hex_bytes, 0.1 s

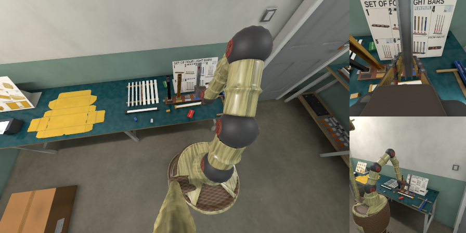R 197 785 641, -7 61 79, 99 -2 10, 29. Base. Head -9 64. Camera 1726, 0 90 43, 100 0 0

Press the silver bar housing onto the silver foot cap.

7E97468868179297FEDA6800800800800800
